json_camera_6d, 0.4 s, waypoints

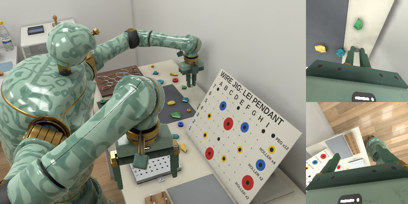R -13 163 649, 6 82 57, -97 18 -15, 110. L 188 -89 1459, 7 83 56, 93 -25 25, 17. Base. Camera 812, -5 -83 -56
{"right": {"position": [-0.013, 0.163, 0.649], "rotation": [0.227, 0.542, -0.809, -0.972, 0.176, -0.155], "gripper": 0.110}, "left": {"position": [0.188, -0.089, 1.459], "rotation": [-0.347, -0.504, 0.791, 0.935, -0.252, 0.250], "gripper": 0.017}, "base": [0.000, 0.000, 0.000]}

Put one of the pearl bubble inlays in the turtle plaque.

{"right": {"position": [-0.013, 0.163, 0.649], "rotation": [0.227, 0.542, -0.809, -0.972, 0.176, -0.155], "gripper": 0.110}, "left": {"position": [0.069, -0.151, 1.546], "rotation": [-0.346, -0.503, 0.792, 0.935, -0.249, 0.251], "gripper": 0.009}, "base": [0.000, 0.000, 0.000]}
